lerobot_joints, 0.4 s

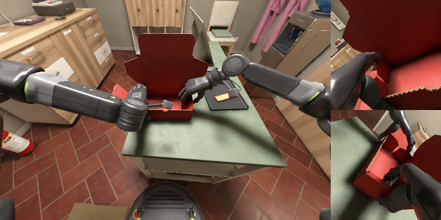R joints 98 46 -86 96 114 -58 -48, 522 -111 55, 9 8 -99, 2 100 8, 26, tips 16 30 123, 24 71 125, 6 70 125, -10 41 62, -22 39 57. L joints 119 30 -116 129 37 -87 121, 507 92 58, 35 -2 -94, -92 -19 -34, 96, tips 17 24 115, 21 -120 116, 4 -120 117, -12 -121 113, -29 -117 92. Torso joints 168. Base. Head 0 41. Camera 167 0 441, 62 0 -78, 1 -100 0
{"right_j1.pos": 98.0, "right_j2.pos": 46.5, "right_j3.pos": -85.6, "right_j4.pos": 95.7, "right_j5.pos": 114.0, "right_j6.pos": -58.3, "right_j7.pos": -47.8, "right_grip.pos": 27, "right_thumb_x.pos": 15.7, "right_thumb_y.pos": 29.9, "right_thumb_z.pos": 122.9, "right_index_x.pos": 24.0, "right_index_y.pos": 70.9, "right_index_z.pos": 125.1, "right_middle_x.pos": 6.2, "right_middle_y.pos": 70.5, "right_middle_z.pos": 125.0, "right_ring_x.pos": -9.9, "right_ring_y.pos": 41.3, "right_ring_z.pos": 62.3, "right_little_x.pos": -21.7, "right_little_y.pos": 39.4, "right_little_z.pos": 56.7, "left_j1.pos": 119.1, "left_j2.pos": 29.8, "left_j3.pos": -116.4, "left_j4.pos": 129.1, "left_j5.pos": 36.8, "left_j6.pos": -87.0, "left_j7.pos": 121.4, "left_grip.pos": 100, "left_thumb_x.pos": 16.6, "left_thumb_y.pos": 23.7, "left_thumb_z.pos": 115.5, "left_index_x.pos": 20.7, "left_index_y.pos": -120.2, "left_index_z.pos": 115.6, "left_middle_x.pos": 4.0, "left_middle_y.pos": -119.6, "left_middle_z.pos": 116.9, "left_ring_x.pos": -12.4, "left_ring_y.pos": -120.9, "left_ring_z.pos": 112.7, "left_little_x.pos": -28.5, "left_little_y.pos": -117.2, "left_little_z.pos": 92.2, "t1.pos": 168.4, "forward.pos": 0.0, "left.pos": 0.0, "turn_left.pos": 0.0, "pan.pos": 0.3, "tilt.pos": 41.0}

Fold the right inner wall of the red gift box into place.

{"right_j1.pos": 96.0, "right_j2.pos": 47.0, "right_j3.pos": -84.9, "right_j4.pos": 95.2, "right_j5.pos": 114.8, "right_j6.pos": -57.1, "right_j7.pos": -49.9, "right_grip.pos": 10, "right_thumb_x.pos": 15.5, "right_thumb_y.pos": 30.6, "right_thumb_z.pos": 122.7, "right_index_x.pos": 23.0, "right_index_y.pos": 65.9, "right_index_z.pos": 124.1, "right_middle_x.pos": 6.2, "right_middle_y.pos": 66.3, "right_middle_z.pos": 124.0, "right_ring_x.pos": -9.9, "right_ring_y.pos": 40.8, "right_ring_z.pos": 63.5, "right_little_x.pos": -20.9, "right_little_y.pos": 39.4, "right_little_z.pos": 57.3, "left_j1.pos": 118.7, "left_j2.pos": 30.1, "left_j3.pos": -116.3, "left_j4.pos": 128.3, "left_j5.pos": 38.1, "left_j6.pos": -85.7, "left_j7.pos": 120.8, "left_grip.pos": 100, "left_thumb_x.pos": 15.5, "left_thumb_y.pos": 28.0, "left_thumb_z.pos": 113.7, "left_index_x.pos": 20.7, "left_index_y.pos": -120.1, "left_index_z.pos": 115.6, "left_middle_x.pos": 2.1, "left_middle_y.pos": -110.6, "left_middle_z.pos": 119.9, "left_ring_x.pos": -12.3, "left_ring_y.pos": -120.8, "left_ring_z.pos": 112.4, "left_little_x.pos": -28.5, "left_little_y.pos": -117.6, "left_little_z.pos": 92.5, "t1.pos": 168.0, "forward.pos": 0.0, "left.pos": 0.0, "turn_left.pos": 0.0, "pan.pos": 0.2, "tilt.pos": 41.1}
